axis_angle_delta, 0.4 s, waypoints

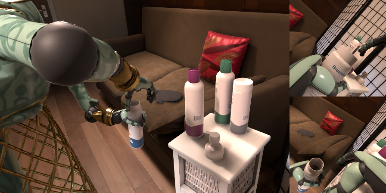R 334 -155 859, -4 30 -95, 99 15 0, 63, tips 12 1 105, 18 77 105, 3 77 105. L 343 -131 773, 15 -99 -3, -99 -15 1, 4, tips 13 -26 101, 17 -47 102, 4 -38 102. Camera 125 -667 1162, 36 81 -46, 88 -46 -11

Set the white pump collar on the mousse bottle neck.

right position: 0.6 -10.8 -0.8; rotation: -0.62 -0.14 0.77 13.2; gripper: 6.4; thumb: 0.0 0.0 0.0; index: 0.0 0.1 0.0; middle: 0.0 0.1 0.0
left position: -0.1 -0.2 0.1; rotation: -0.91 -0.42 -0.02 0.6; gripper: 0.0; thumb: 0.1 -2.2 -0.8; index: 0.0 1.0 -0.3; middle: 0.1 0.8 -0.4
